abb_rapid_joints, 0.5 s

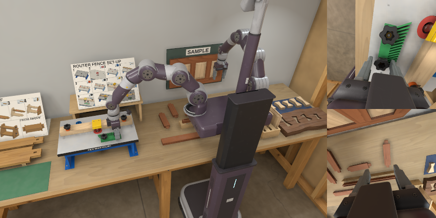R joints 1 33 22 81 1 43 -1, 510 -197 258, 1 0 -100, -2 -100 0, 68. L joints 79 40 28 74 -1 39 14, 148 638 195, -2 -1 -100, 100 2 -2, 50. Torso joints 855. Base. Camera -942 669 1173, 77 -22 -60, -27 -96 1
T_ROB_R: MoveAbsJ [1.4,32.8,22.2,81.4,0.5,43.1,-0.8], vmax, fine, tool0;
T_ROB_R: g_MoveTo 67.9;
T_ROB_L: MoveAbsJ [78.6,39.5,28.1,73.5,-1.4,39.3,13.5], vmax, fine, tool0;
T_ROB_L: g_MoveTo 50.5;
Set_torso [854.8];
Set_base [0.0,0.0,0.0];

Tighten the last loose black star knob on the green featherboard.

T_ROB_L: MoveAbsJ [78.6,39.4,28.2,73.3,-1.3,39.5,74.6], vmax, fine, tool0;
